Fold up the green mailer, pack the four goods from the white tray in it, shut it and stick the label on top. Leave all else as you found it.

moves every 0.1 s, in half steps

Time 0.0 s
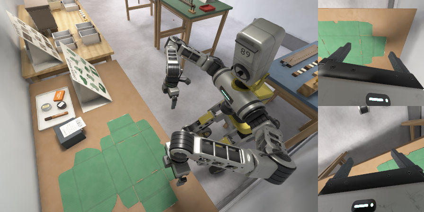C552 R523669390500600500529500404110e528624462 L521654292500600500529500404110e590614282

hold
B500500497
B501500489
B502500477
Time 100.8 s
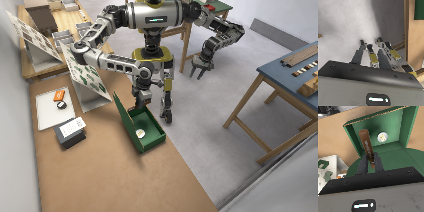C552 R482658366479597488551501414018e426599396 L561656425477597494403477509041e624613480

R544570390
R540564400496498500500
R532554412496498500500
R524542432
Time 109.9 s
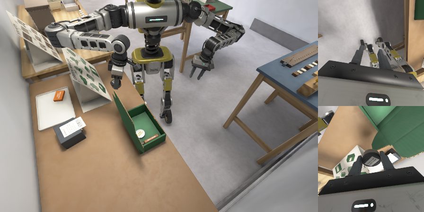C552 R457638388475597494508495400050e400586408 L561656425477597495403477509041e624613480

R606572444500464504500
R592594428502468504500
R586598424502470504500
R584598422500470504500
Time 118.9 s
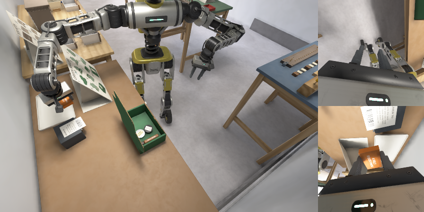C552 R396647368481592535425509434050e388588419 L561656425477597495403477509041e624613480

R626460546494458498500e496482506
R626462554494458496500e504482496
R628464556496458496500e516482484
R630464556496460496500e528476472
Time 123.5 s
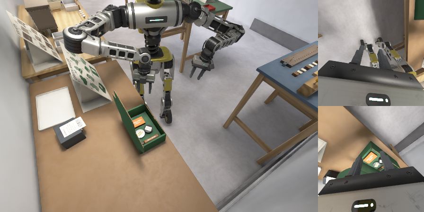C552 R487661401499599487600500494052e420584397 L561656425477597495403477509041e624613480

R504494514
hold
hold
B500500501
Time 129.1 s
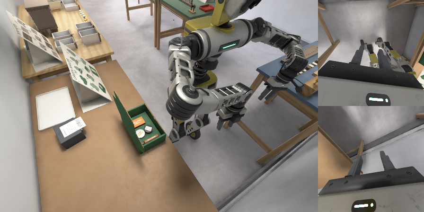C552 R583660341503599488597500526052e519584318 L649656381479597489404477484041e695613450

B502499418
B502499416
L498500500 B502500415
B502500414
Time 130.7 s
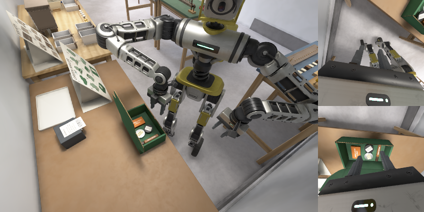C552 R503660366492599491573500432052e450584409 L572656333479597512435477573041e655613330

B502500431
B502500434
B502500438
B501500442
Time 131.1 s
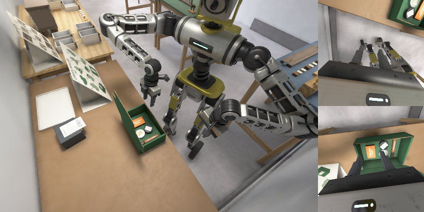C552 R493660379490599492560500420052e448584433 L556656333482597515449477583041e634613314

B501500446
B501500450
R500500498 B501500454
B501499459
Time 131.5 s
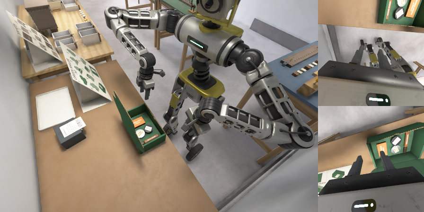C552 R486660392489599494545500411052e451584451 L540656337485597518464477591041e616613305

L502500500 B501500464
B501500469
B501500474
B501500480
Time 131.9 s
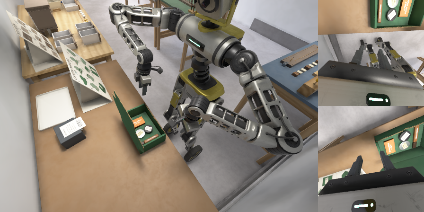C552 R483660400489599495537500407052e454584462 L531656340486597520473477594041e604613301

R500500500 B500500485
L502500498 B500500490
B500500495
hold
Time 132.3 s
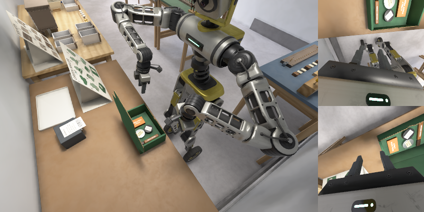C552 R482660403488599496533500406052e455584465 L529656341487597520476477594041e601613300

hold
R484494500496520488497 L482488478526486498500
R468488498492538476500 L462476454552474498500
R460484498490546472500 L452468442564468500500
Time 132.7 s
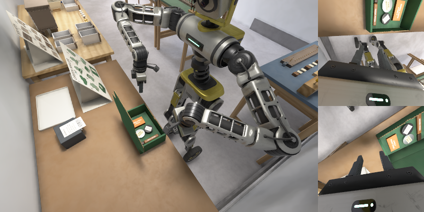C552 R479659403496600494520495402049e455584471 L525654336486592537467461586041e602611300

R462484496490548472500 L452466442564466500500
R462484496492548472500 L454464440564466500500
R462484496490546472500 L452464440564468500500
R462484496490546472500 L450464440564468500500
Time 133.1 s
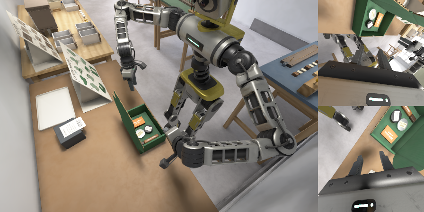C552 R472655402512598486487488402049e457587481 L516647325475570567451431553041e599615300

R460484496490546472497 L450464440562468498500
R460484494490546472500 L448464444562468498500
R460482494490546472500 L448464452562468496500
R460482496492546472500e506504524 L452470470558472482500
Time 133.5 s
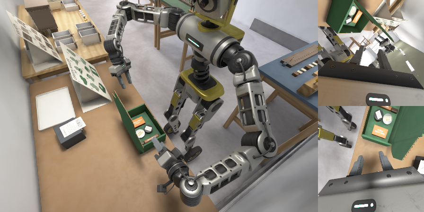C552 R462651401526592470448488416046e458589488 L503638312455529585442418497041e590622302

R458482494492546472500e506502522 L456478490552480468500
R458484492490546472500e506508518 L458484508548488456500
R458486488490544474500e504508514 L460486518546492450500
R454492476492536480500 L460486526546492448500
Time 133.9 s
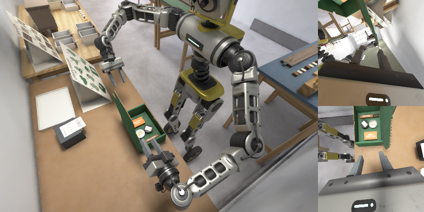C552 R453648399532583454421496439046e460591492 L494634312452511587423447464041e581624303

R452498462496526486500 L460488530548492446500
R458508454498512492500 L458488532548494448500
R464512454 L460490530544494452500
R480508472 L476494518526496470500
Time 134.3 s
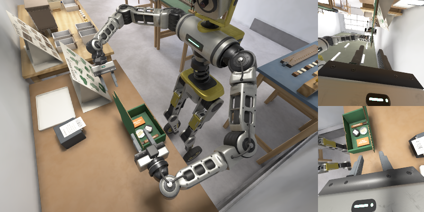C552 R444649391532580449414501449046e457593483 L485631319450501586414495450041e577625304

hold
hold
L500500500500500500500
hold
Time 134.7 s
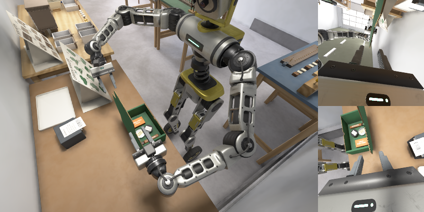C552 R443649390532580449414501449046e457593482 L484631319449500586414500449041e577625304

R502506496500500500488 L498500504500500500484
R516528482 L492500524
R528552468500500500476 L484500542500500500468
R528554468 L482502542
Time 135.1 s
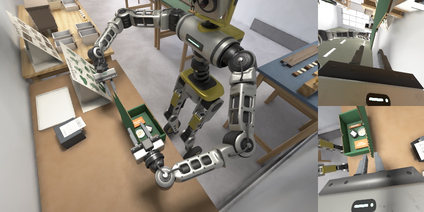C552 R447656385532580449414501449020e456596479 L482631325449500586414501449041e577626305

R518540474500500502488 L484502530500500500460
R510522484 L492500516
R504510494500500500494 L500500506496500506500
L512502508482500530500
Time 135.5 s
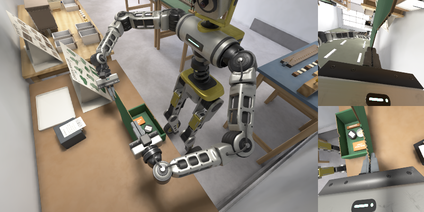C552 R448660382531580449414500449002e456598476 L481631329449500586414495449002e577627305

L524506514464500558500
L534514520452500580500
L536522522444500592500
L532532520442500596500
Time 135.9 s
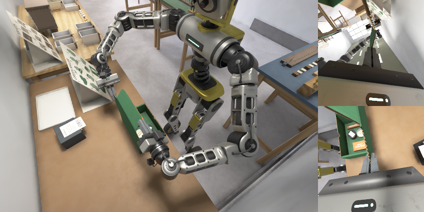C552 R448660382530580449414500449002e456598476 L488634333449500586437432462002e584632308

L526540516440500596500
L518546512440502596500
L510550506440502596500
L502552502440500596500
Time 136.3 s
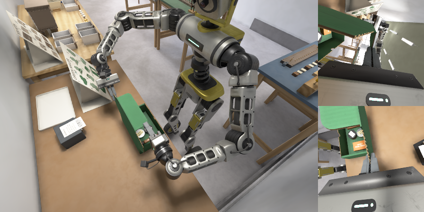C552 R448660382531580449414500449002e456598476 L492644335449499586502400500002e587640314

L494550496440500596500
L484546490440500596500
L476542486440498594500
L470534482442498592500
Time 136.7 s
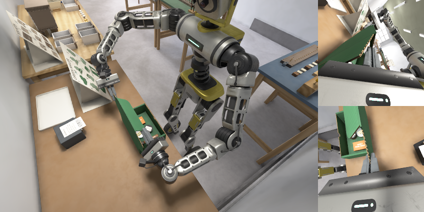C552 R449660382531580449414500449002e456598476 L488654333449500586564433538002e580645320

L470526484450498580500
L488508494482498528500
L512492508518498472510
L524478516542500434506
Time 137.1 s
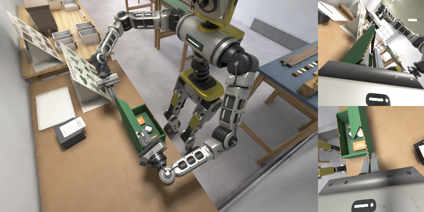C552 R448660382531580449414500449002e456598476 L487654332449500586569440541010e576646321

L526468516552500416500e544492488
L522462512556500408508e542484484
L516458510554500410518e534478478
L508460506550500418500
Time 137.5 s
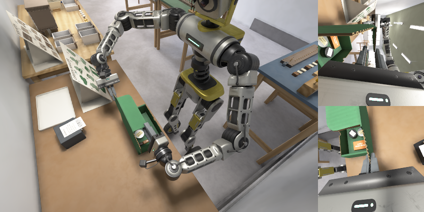C552 R448660382531580449414500449002e456598476 L491646335449500586513401508024e585643317

L506464498544500430506
L516476474528500456500
L526490454
L524498458484506512500
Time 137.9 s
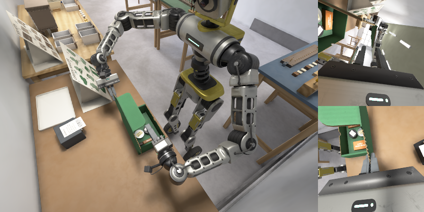C552 R448660382531580449414500449002e456598476 L495642330449500586486401492030e588638312

L514500472462510532504
L510500480452512542500
L510502480450512544500
L508502480450512544500
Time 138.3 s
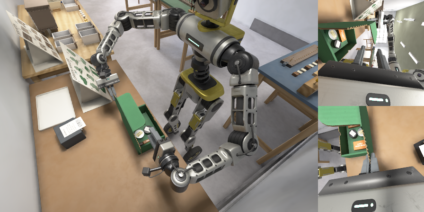C552 R448660382531580449414500449002e456598476 L497642324454516587519406527034e587635310

L506502480450512542505
L504504478450512542500
L502504478450512542500
L500504478450516538500
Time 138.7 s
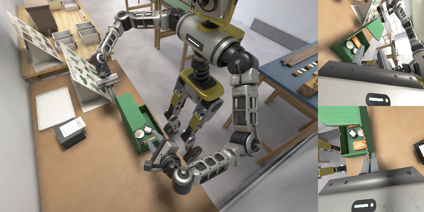C552 R448660382531580449414500449002e456598476 L498643320454531583546428552039e587632308

L496508478450520534503
L494512476448526526500
L492516474444530516500
L486516472442530512500
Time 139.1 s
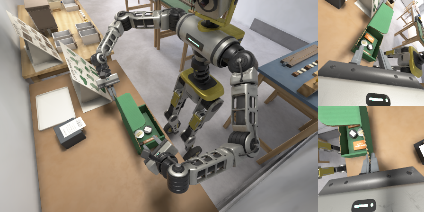C552 R448660382531580449414500449002e456598476 L497645314462557573571468563042e582628305

L482518472444530512503
L482518472444532512500
L482516472446530512500
L488510482466518508500
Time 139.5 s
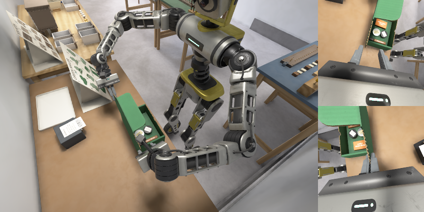C552 R448660382531580449414500449002e456598476 L493649308470579553586498552045e576623303

hold
hold
hold
L488500496500506502500
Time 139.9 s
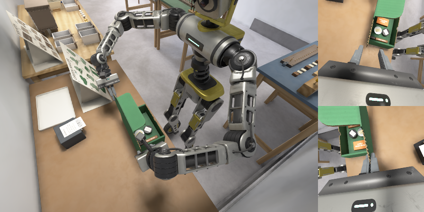C552 R448660382531580449414500449002e456598476 L493649308470580552586500551045e575622303

L476504494498510504489
L472528512498508502500
L476552532500504500483
L480554536
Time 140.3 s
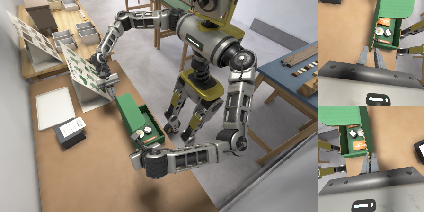C552 R448660382531580449414500449002e456598476 L487656312472580553589501546020e570624305

L484540526500500500488
L492524514
L496510506500498502494
hold
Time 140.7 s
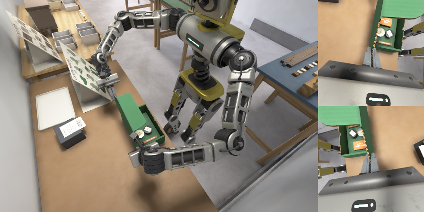C552 R449660382531580449414500449002e456598476 L486660314471580553588501547002e569627307

R502502500500504500500 L500502502500496500500
R510502504500526500500 L504502506500480500500
R520502508498550502500e504466542 L512502512500462502500e558522502
R526502510498558502500 L514502514500452502500
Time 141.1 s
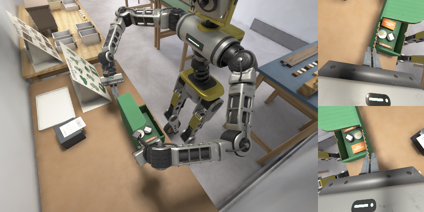C552 R451660384516580442404498471002e457594481 L487660315461580546578502562002e576629307

R522502506500552500500 L512502516500452500500
R520502502500548498500e500480508 L510502516502452498500
R520502500500546498500e502502506 L510502516502454498500e530504502
R522502498500548498500e502530504 L510502518500452498500e520504504
